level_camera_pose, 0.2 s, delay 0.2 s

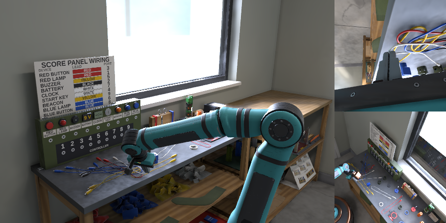R -85 622 1196, 19 81 55, -94 0 33, 1. Camera 1508, 0 28 96, 100 -1 0
R479655549519581555406500533001

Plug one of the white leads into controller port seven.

R474657544519582554406500533000
